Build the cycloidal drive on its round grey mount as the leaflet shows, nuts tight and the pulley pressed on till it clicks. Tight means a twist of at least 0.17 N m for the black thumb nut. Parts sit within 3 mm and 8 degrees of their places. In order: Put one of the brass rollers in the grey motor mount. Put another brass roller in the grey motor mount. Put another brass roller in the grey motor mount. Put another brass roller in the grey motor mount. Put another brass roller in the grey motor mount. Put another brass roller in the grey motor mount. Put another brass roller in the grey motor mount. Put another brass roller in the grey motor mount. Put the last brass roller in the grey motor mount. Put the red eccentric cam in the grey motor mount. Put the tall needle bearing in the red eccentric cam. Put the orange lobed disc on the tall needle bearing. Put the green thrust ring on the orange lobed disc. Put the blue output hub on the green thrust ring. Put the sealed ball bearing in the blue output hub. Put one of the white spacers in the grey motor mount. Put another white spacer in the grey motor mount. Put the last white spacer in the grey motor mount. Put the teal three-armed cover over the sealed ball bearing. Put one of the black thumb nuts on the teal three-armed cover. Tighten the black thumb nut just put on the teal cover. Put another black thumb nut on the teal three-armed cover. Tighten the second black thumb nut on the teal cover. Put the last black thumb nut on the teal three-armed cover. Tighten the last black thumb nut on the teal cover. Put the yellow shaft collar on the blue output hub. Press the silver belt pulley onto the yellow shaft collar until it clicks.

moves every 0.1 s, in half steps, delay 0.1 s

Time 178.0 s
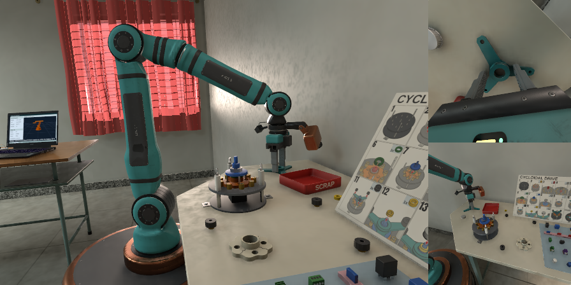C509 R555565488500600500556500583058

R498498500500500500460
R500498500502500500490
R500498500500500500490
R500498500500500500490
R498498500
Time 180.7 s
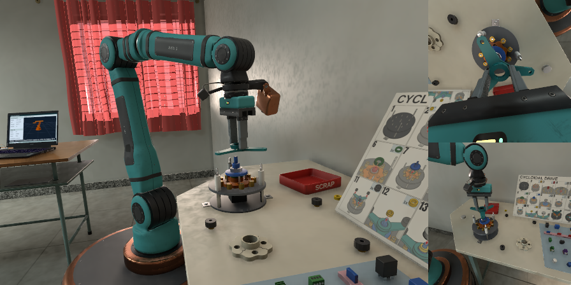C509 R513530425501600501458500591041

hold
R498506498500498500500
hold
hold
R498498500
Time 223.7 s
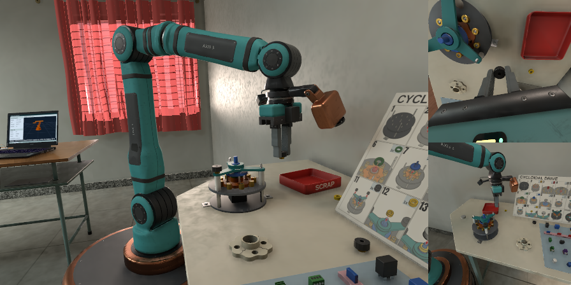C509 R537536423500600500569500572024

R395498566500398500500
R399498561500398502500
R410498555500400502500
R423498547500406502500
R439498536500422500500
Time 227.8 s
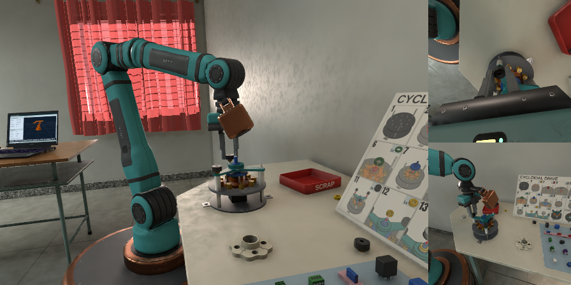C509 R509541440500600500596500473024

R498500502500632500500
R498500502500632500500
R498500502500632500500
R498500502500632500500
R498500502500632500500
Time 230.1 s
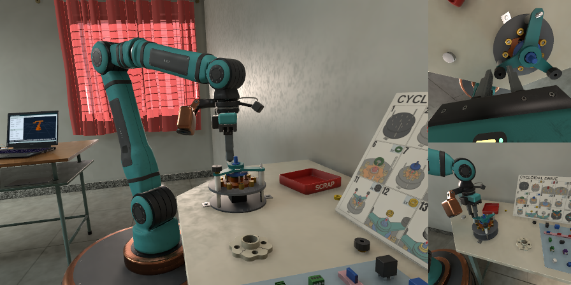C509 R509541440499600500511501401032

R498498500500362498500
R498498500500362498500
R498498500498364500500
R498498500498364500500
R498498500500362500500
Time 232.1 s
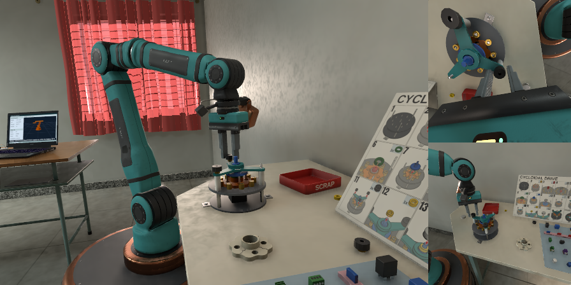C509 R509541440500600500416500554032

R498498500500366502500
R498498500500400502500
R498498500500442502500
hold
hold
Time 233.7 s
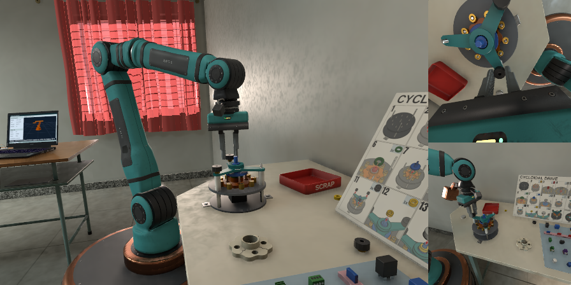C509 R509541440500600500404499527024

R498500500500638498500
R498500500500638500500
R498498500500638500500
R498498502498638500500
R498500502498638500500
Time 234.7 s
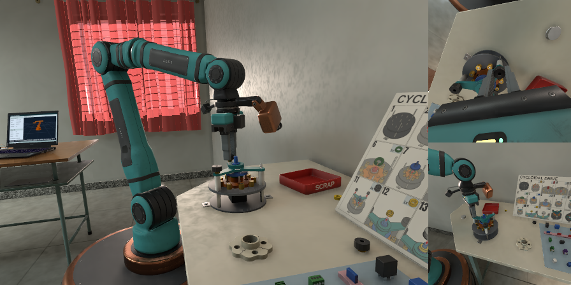C509 R509541440500600500566500575024

R498500502500638500500
R498500502500638500500
R498500502500638500500
R498500502500636500500
R498498502500636500500
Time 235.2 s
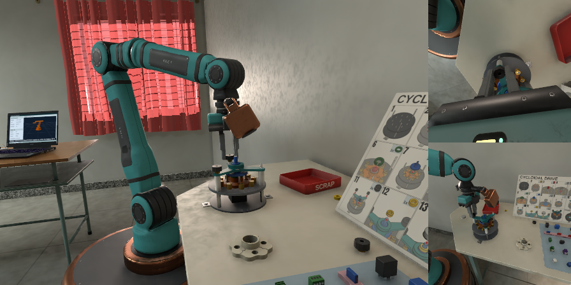C509 R509541440500600500599500484024

R498498502500638500500
R498500502500638500500
R498498502500638500500
R500498502500638500500
R500498502500638500500
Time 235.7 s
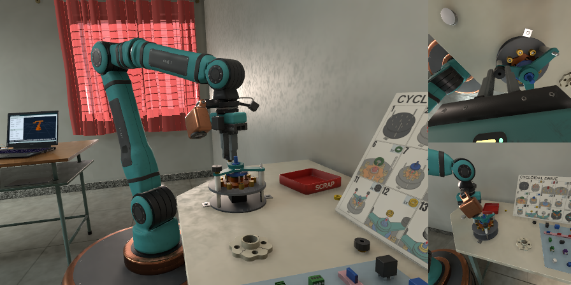C509 R509541440500600500540500408024

R500498502500634500500
R500498502500602500500
R500498502500558500500
hold
hold
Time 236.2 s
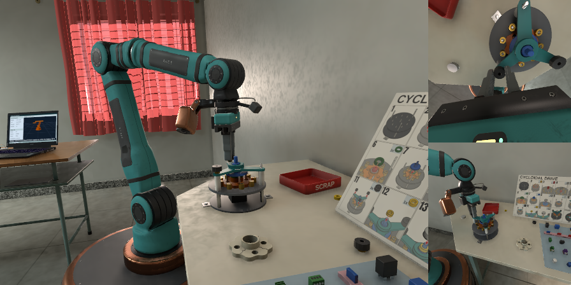C509 R509541440500600500467500406024

hold
R498498500500500500500
hold
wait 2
R498498500500500500510
R498498500500500500508
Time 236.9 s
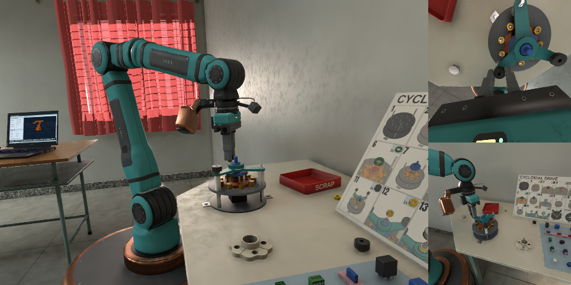C509 R509541440500600500465500406033

hold
R498498502500472500500
R500498502500430500500
R500498502500392500500
R500498500500372500500
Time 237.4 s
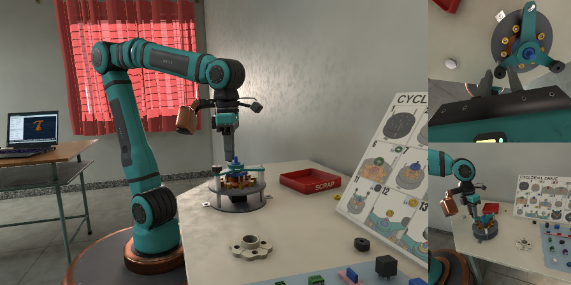C509 R509541440500600500496500400032

R498498500500366500500
R498498500500362500500
R498498500500362498500
R498498500500362498500
R498498500500362498500
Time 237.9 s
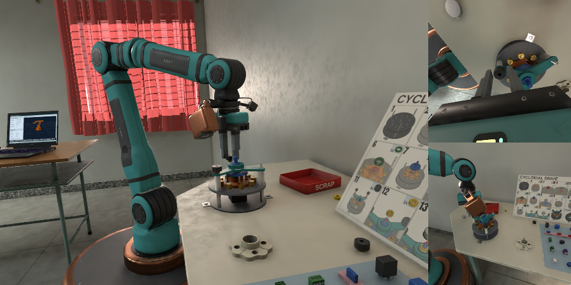C509 R510541440500600500581500442032

R496498501500362500500
R498498500500362500500
R498498500500364500500
R498498500500364498500
R498498500500362498500
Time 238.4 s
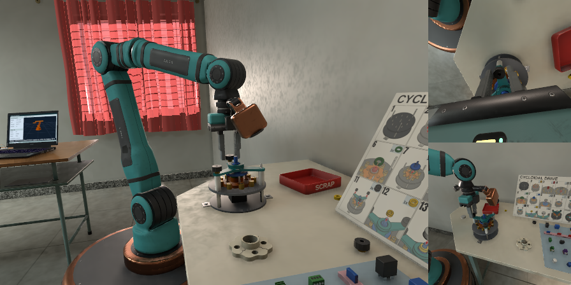C509 R509541440499600500593501538032

R498498500500362498500
R498498500500362500500
R498498500500362500500
R498498502500362500500
R498498500502362500500
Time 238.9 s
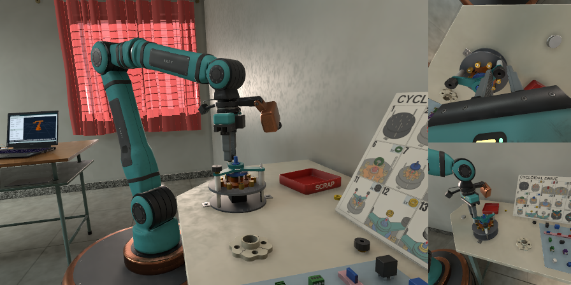C509 R509541440500600499517501598032

R498498500502362500500
R498498500502364500500
R498498500500364500500
R498498500500362500500
R498498500500362500500
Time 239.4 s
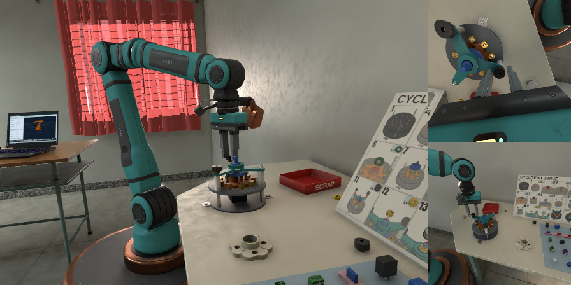C509 R509541440500600500426500568032

R498498500500362500500
R498498500500362500500
R498498500500386502500
R498500500500430502500
hold
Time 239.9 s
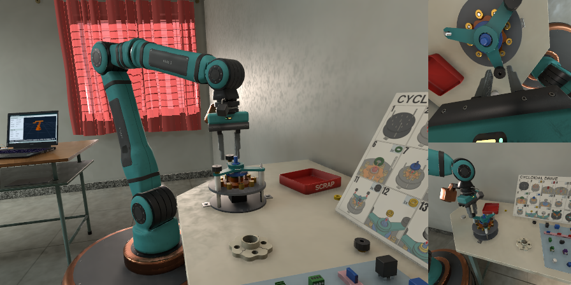C509 R509541440500600500401500486032

hold
R498498502500500500500
R498498500500500500468
hold
R498498500
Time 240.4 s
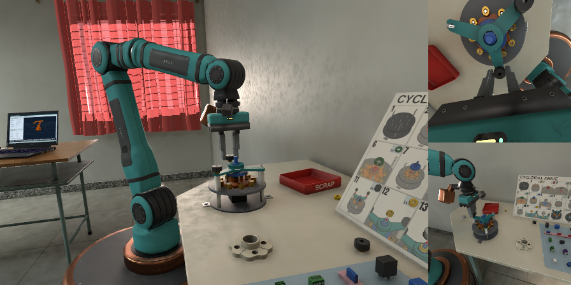C509 R509541440500600500402500483024

hold
R500498500500508500500
R500498500500544498500
R500498500500588498500
R498498500500622498500
R498498500500634498500
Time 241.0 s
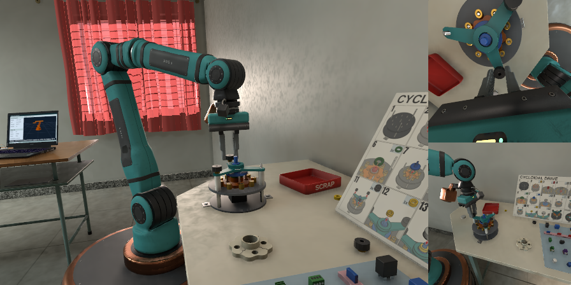C509 R509541440500600500401500512024

R498498500500636498500
R498498500500636498500
R498498500500638498500
R498498500500638500500
R498498500500638500500
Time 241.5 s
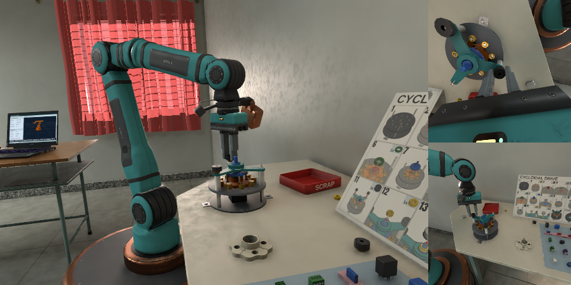C509 R509541440500600500457500590024

R498498500498638500500
R498498502498638500500
R498498502498638500500
R498498502498638500500
R498498502498638500500
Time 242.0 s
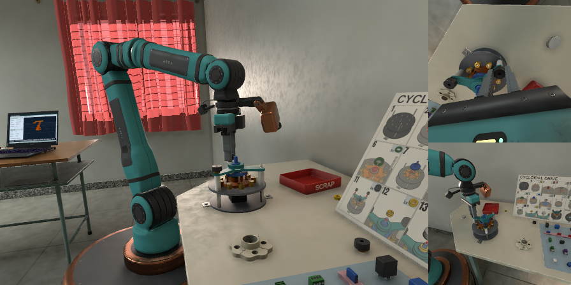C509 R509541440500600500553500585024

R498498502498638500500
R498498502500638500500
R498498502500636500500
R498498502500636500500
R498498502500636500500
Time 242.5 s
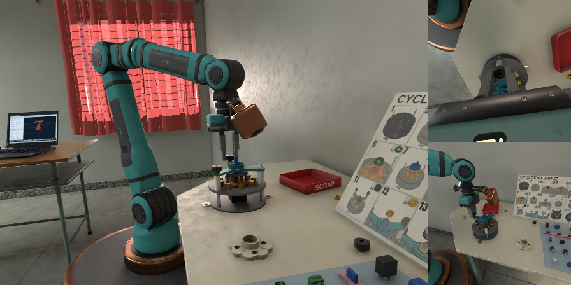C509 R509541440500600500600500501024

R498498502500638500500
R498498502500638500500
R498498502500638500500
R500498502500638500500
R500498502500638500500
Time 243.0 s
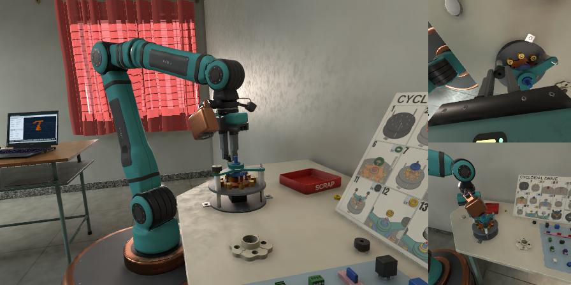C509 R509541440500600500554500416024

R500498502500638500500
R500498502500630500500
R500498502500592500500
R500498502500550500500
hold
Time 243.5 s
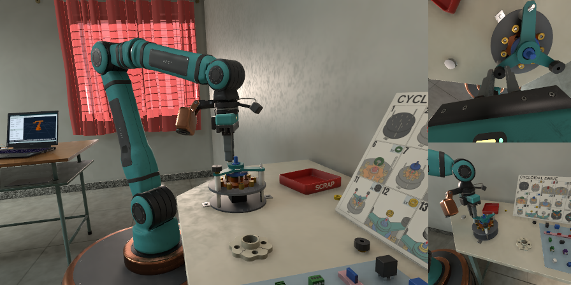C509 R509541440500600500470500405024

hold
hold
hold
R498498500500500500500
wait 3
R498498500500500500510
R498498500500500500508
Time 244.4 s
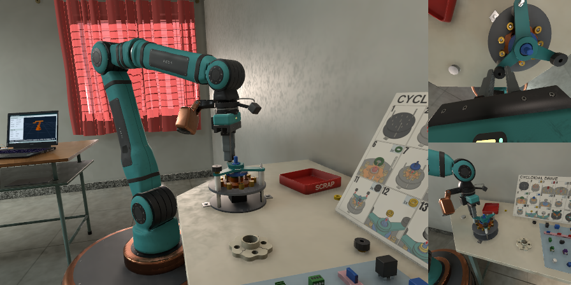C509 R509541440500600500465500406024

hold
hold
R498498502500482500500
R500498502500446500500
R500498502500408500500
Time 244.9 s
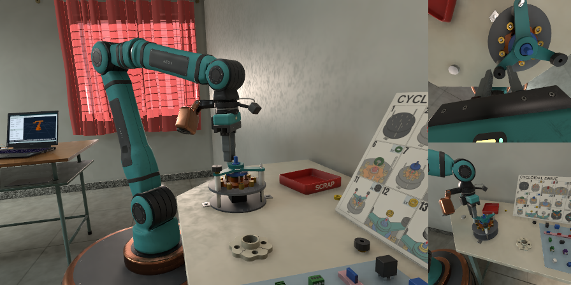C509 R509541440500600500470500405032

R500498500500382500500
R498498500500368500500
R498498500500364500500
R498498500500362500500
R498498500500362498500
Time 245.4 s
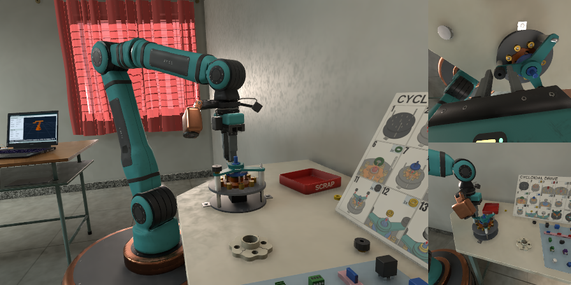C509 R509541440499600500553501415032

R498498500500362498500
R498498500500362498500
R498498500500362500500
R498498500500362500500
R498498500500362500500
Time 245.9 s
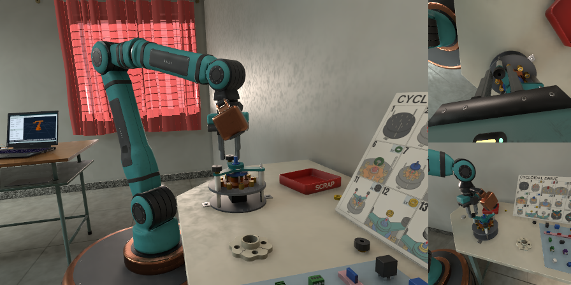C509 R509541440499600500600501500032

R498498500500364498500
R498498500500364498500
R496498501500364498500
R498498502500362500500
R498498500500362500500
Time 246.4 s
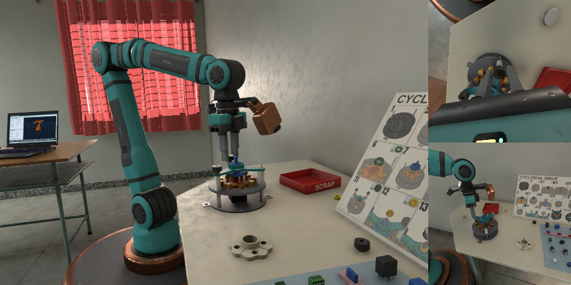C509 R509541440500600500554500584032

R498498500500362500500
R498498500502362500500
R498498500502362500500
R498498500502362500500
R498498500500362500500
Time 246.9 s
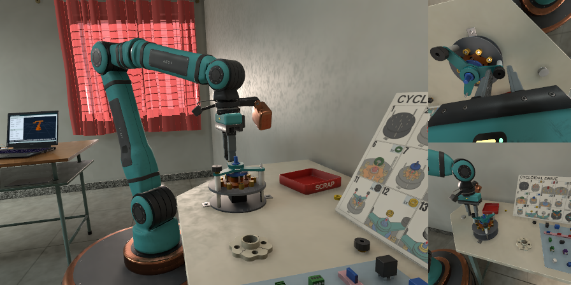C509 R509541440500600500457500590032

R498498500500362500500
R498498500500362500500
R498498500500362500500
R498498500500374500500
R498498500500412502500
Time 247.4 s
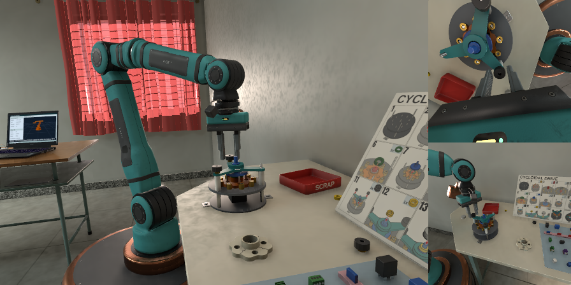C509 R509541440501600500401501512032

hold
hold
R498498500500498500500
R498498502500500500468
hold
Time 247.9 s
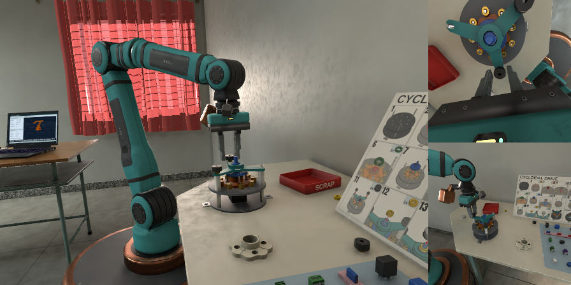C509 R509541440500600500401500483032

hold
hold
hold
R498498502500530500500
R498498502500574500500
R498498502500614500500
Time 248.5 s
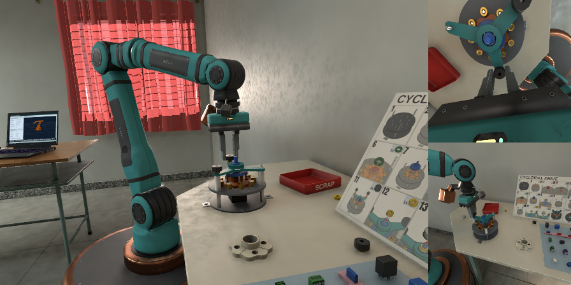C509 R509541440500600500400500497024

R498498502500636500500
R498498502500642500500
R498498502500644500500
R498498502500644500500
R498498502500644500500
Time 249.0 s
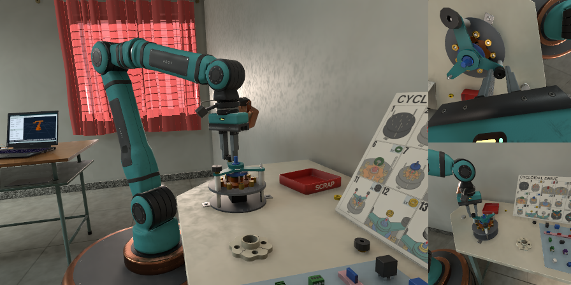C509 R509541440500600500444500583024

R498498502500644500500
R498498502500644500500
R498498502500644500500
R498498502500644500500
R498498502500644500500
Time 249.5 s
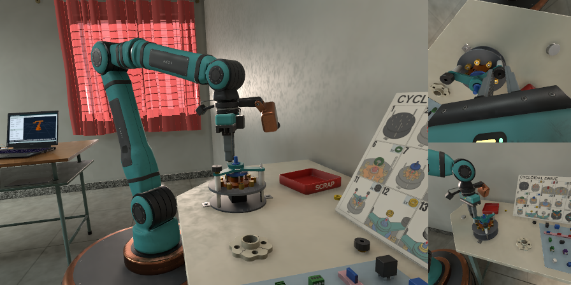C509 R509541440500600500543500590024

R498498502500644500500
R498498502500644500500
R498498502500644500500
R498498502500644500500
R498498502500644500500
